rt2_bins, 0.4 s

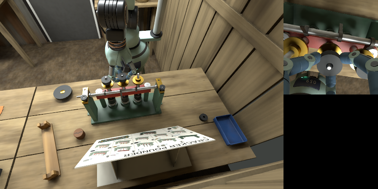R 348 -80 242, 4 0 -100, -34 -94 -2, 34, tips 0 -26 146, 21 12 146, -21 12 146. Base. Camera 754 -89 685, -55 14 -82, 19 98 4

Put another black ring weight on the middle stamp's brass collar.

0 128 128 121 128 128 128 221 128 128 128 128 128 129 128 127 129 128 128 128
